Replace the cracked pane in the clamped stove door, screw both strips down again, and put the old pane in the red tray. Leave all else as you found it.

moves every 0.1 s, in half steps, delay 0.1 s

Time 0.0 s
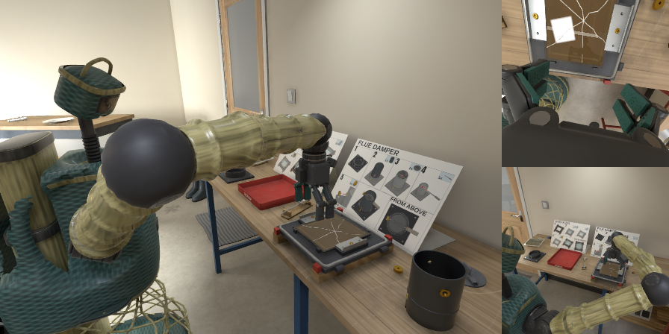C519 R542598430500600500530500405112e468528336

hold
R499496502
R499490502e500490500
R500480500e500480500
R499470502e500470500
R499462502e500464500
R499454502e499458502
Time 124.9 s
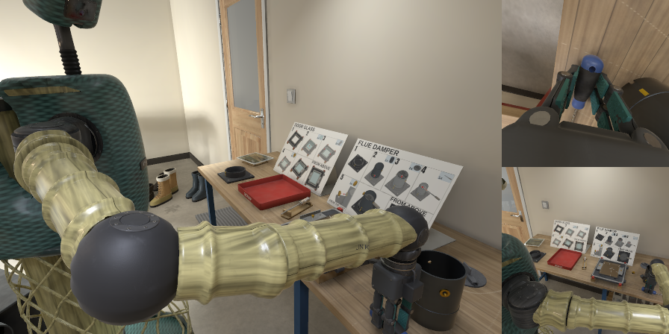C519 R572635365501600499590500543032e467549313

hold
R499500502500500500523
hold
hold
hold
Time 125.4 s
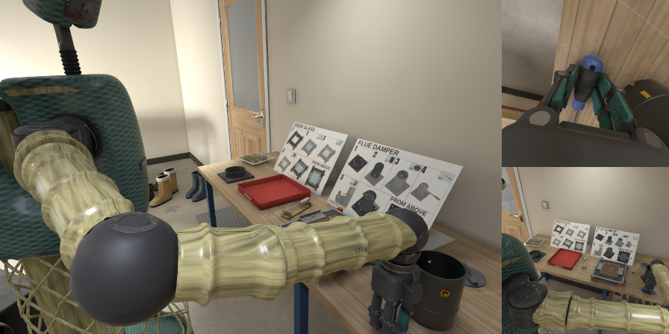C519 R571636365500600500590500544048e467550313

hold
hold
R500476500
R499452502
R493428512e493476492
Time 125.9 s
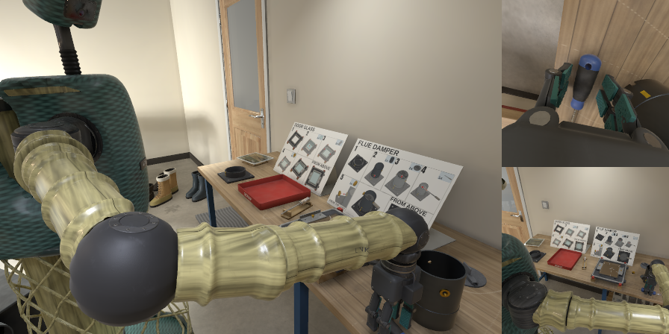C519 R571634365500600500590500543055e467549312

R486418527e497476495
R476428552e500478500
R468448575499500502540e509482508
R475470592499500502540e521492519
R487486600502500501540
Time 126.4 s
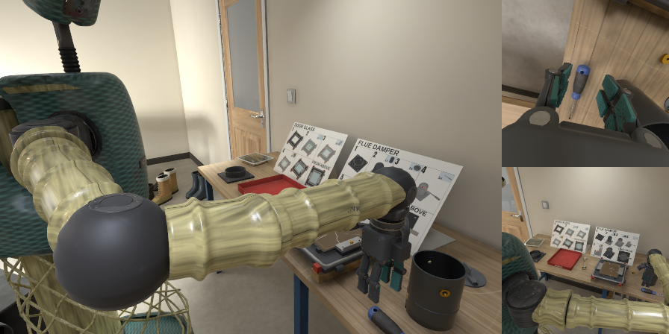C519 R567616375501600500590499543059e467542312

R496490604502500501524
R496500604e548502549
R496498604e547506550
R493496605e544500548
R490496602
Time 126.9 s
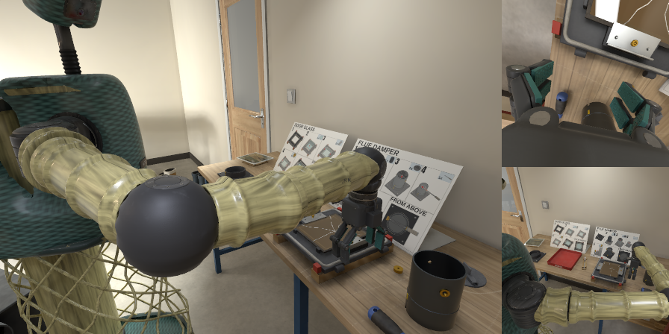C519 R565614403500600500590500543104e478543323

R486496604
R483494604
R481498603
R478498601
R474498600
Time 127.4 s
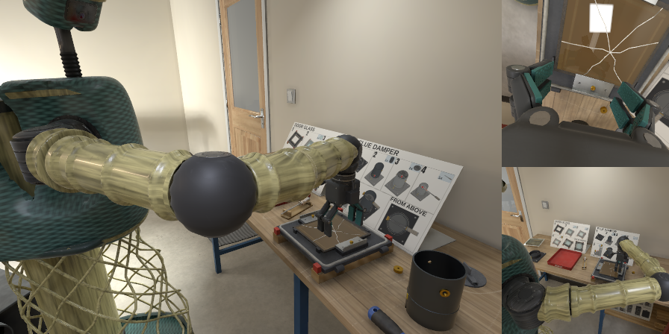C519 R562613431500600500590500543104e489539337

R470498599
R467496599
R466498593
R468498582
R474498564
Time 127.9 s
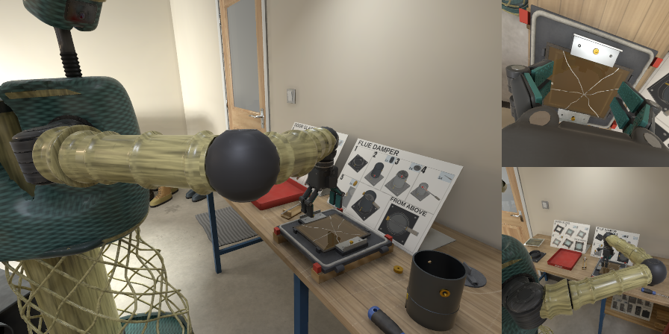C519 R554613457500600500590500543104e498535354

R482498545
R490500522
hold
hold
hold
